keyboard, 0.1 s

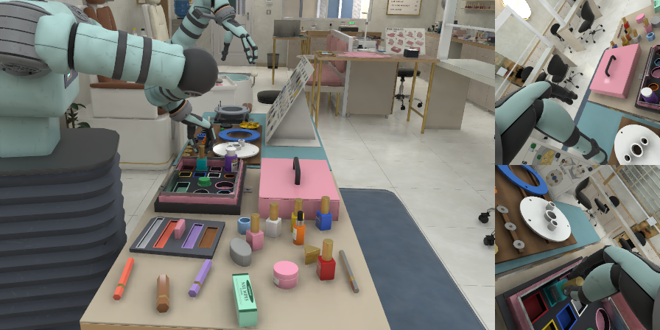R -124 390 1158, 2 100 1, 94 -2 33, 11, tips 13 28 105, 18 51 105, 3 52 106. L -27 158 1302, 0 100 0, -84 0 54, 81, tips 13 10 103, 18 -89 104, 3 -90 105. Base. Camera 466, 1 35 94, 100 -2 0

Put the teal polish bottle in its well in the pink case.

R> f4 s1 x11 thumb 1 -1 0 index 1 1 0
